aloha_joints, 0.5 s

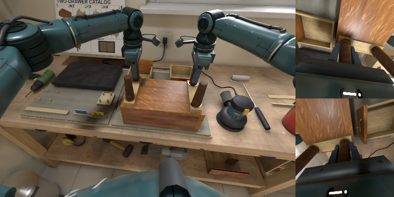R joints 92 16 -89 55 90 -92 -51, 600 -117 196, 0 0 -100, 100 2 0, 31. L joints 95 18 -97 57 97 -88 -50, 598 132 196, 0 0 -100, -100 -1 0, 31. Torso joints 489. Base. Head 8 45. Camera 112 11 539, 70 10 -71, 14 -99 0
[1.666, 0.314, -1.688, 1.003, 1.690, -1.543, -0.875, 0.28, 1.599, 0.271, -1.549, 0.963, 1.575, -1.607, -0.895, 0.29, 0.489, 0.000, 0.000, 0.000, 0.138, 0.786]

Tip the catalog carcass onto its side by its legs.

[1.804, 0.545, -1.708, 1.565, 1.519, -1.410, -0.532, 0.00, 1.681, 0.511, -1.536, 1.536, 1.420, -1.514, -0.558, 0.00, 0.490, 0.000, 0.000, 0.000, 0.141, 0.787]
